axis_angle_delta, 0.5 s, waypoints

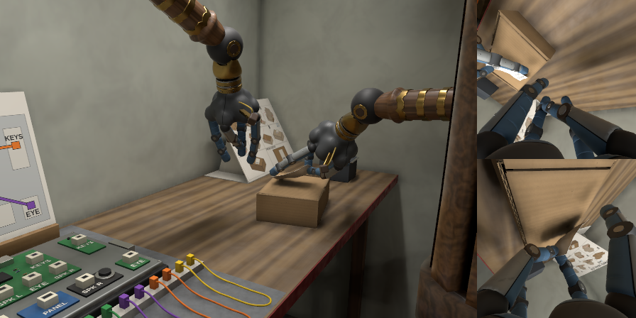R 603 -287 128, 74 -9 -67, 66 -8 74, 0, tips 0 -7 177, 116 0 177, 0 7 178, -127 0 173. L 645 -71 180, 21 -27 -94, -58 74 -34, 0, tips 0 -27 161, 32 -5 189, -1 -35 190, -32 -3 189. Base. Camera -224 484 401, 82 -53 -22, -54 -84 1

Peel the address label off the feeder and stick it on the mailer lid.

right position: -1.0 -0.1 -2.0; gripper: 0.0; thumb: 0.1 1.3 -0.8; index: 0.0 0.0 0.0; middle: -0.2 -1.9 -1.3; ring: -0.2 0.0 -0.1
left position: 0.0 0.0 0.0; rotation: -0.70 0.72 0.02 0.1; thumb: 0.0 -0.1 -0.1; middle: 0.0 0.2 0.0; ring: 0.0 0.0 0.0
base: 0.0 0.0 0.0
